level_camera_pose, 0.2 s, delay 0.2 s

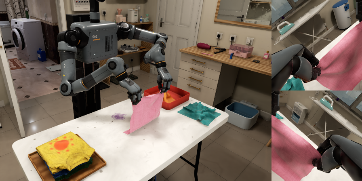R 13 520 953, 7 99 8, 81 -1 -59, 0, tips 17 43 122, 24 56 124, 6 50 122, -14 43 57. L 173 522 1104, -9 99 -6, -55 0 83, 0, tips 17 -43 121, 24 -57 124, 6 -53 123, -14 -43 56. Base. Camera 735, 2 43 90, 100 -4 0
R503630488507599508581499441000t500500500i500500500m500500500r500500500 L543630526491599494445500583000t500500500i500500500m500500500r500500500 B500500500

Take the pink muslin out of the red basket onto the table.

R509635482506599509581501441000t502512495i499492497m500497498 L549636520490599495445498583000t501489496i499508497m500504498
